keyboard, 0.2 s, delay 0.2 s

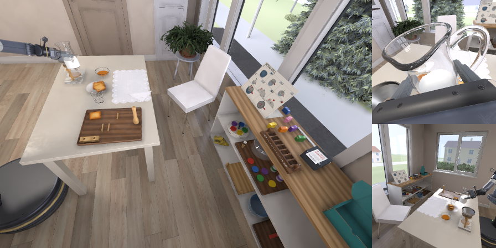R -796 662 1194, 76 34 55, 64 -21 -74, 90. Base. Camera 942, 8 74 66, 99 -11 0

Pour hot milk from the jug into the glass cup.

> a3 f12 w2 k5 l4 x18
